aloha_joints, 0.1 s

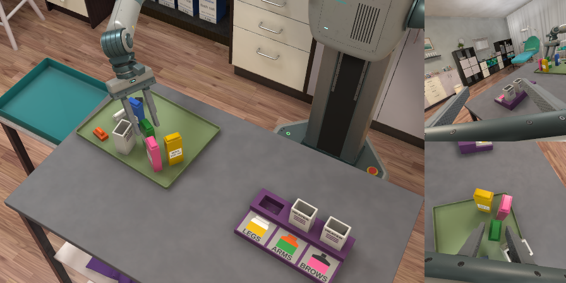R joints 75 66 -76 95 -79 70 -39, 635 -386 108, 20 41 -89, 90 -44 0, 50. L joints -3 33 47 123 -77 74 -43, 488 421 249, 75 -65 -7, -66 -74 -12, 128. Torso joints 683. Base. Camera 1344 289 1243, -53 -33 -78, -53 85 -1
[-0.060, 0.573, 0.817, 2.151, -1.338, 1.295, -0.759, 1.00, 1.315, 1.155, -1.321, 1.651, -1.379, 1.215, -0.687, 0.39, 0.683, 0.000, 0.000, 0.000]

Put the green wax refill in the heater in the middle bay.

[-0.060, 0.573, 0.817, 2.151, -1.338, 1.295, -0.759, 1.00, 1.315, 1.155, -1.321, 1.649, -1.378, 1.216, -0.688, 0.15, 0.683, 0.000, 0.000, 0.000]
